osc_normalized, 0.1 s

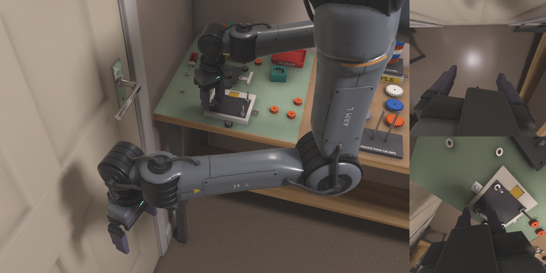R 388 -82 44, 0 0 -100, -48 -88 0, 38. L 330 380 71, 0 0 -100, 0 -100 0, 94. Base. Camera -23 729 852, 33 -61 -72, -88 -47 0

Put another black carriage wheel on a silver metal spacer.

[-0.018, 0.007, 0.110, 0.000, 0.000, 0.000, 0.19, 0.000, 0.000, 0.000, 0.000, 0.000, 0.000, -1.00, 0.000, 0.000, 0.000]
